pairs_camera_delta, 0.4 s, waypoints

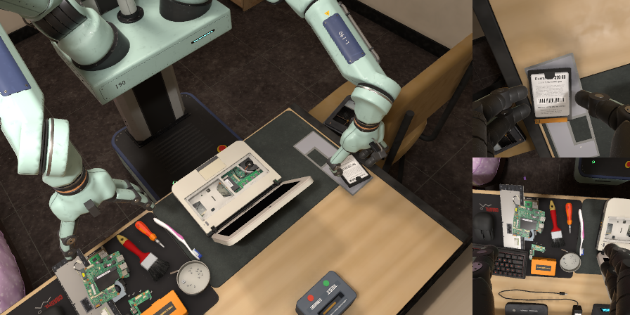R -265 141 808, 8 56 82, 77 -56 31, 152, tips 0 -92 177, 15 90 178, -15 90 178. L 323 19 1073, 7 57 82, -90 39 -19, 67, tips 0 47 173, 15 -43 173, -15 -43 173. Camera 958, -8 -56 -82

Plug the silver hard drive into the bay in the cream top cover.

R: position x=+0 y=+0 z=+0 | L: position x=+3 y=+10 z=+17 rotation rx=+0.0 ry=+0.1 rz=+0.0 grip=-8 thumb thumb_x=+0 thumb_y=-5 thumb_z=-5 index index_x=+0 index_y=+3 index_z=-4 middle middle_x=+0 middle_y=+3 middle_z=-4
